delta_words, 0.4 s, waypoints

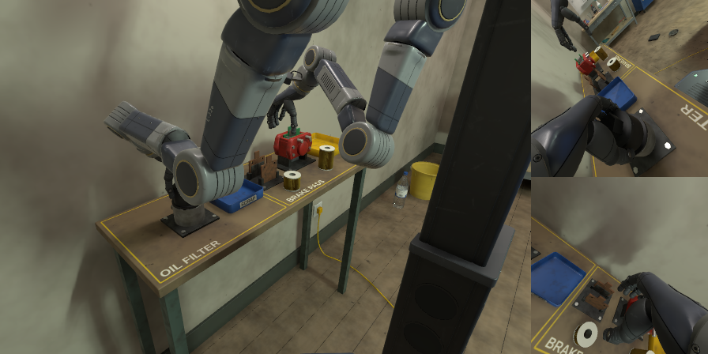R 55 281 933, 0 100 0, -73 0 68, 74, tips 15 2 125, 21 91 126, 4 91 125, -12 92 122, -27 90 109. L -217 392 718, 0 100 0, -77 0 -64, 70, tips 15 -7 125, 21 -94 126, 3 -91 126, -12 -84 122, -28 -83 110. Base. Camera 496, 0 44 90, 100 0 0

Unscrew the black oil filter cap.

R right 0 open 1t500500499i500500500m500500500r500500500l499503498 L right 1 down 1 away 1 ccw 21 close 20t501469495i500515501m501509499r500495500l500493499 B500500500
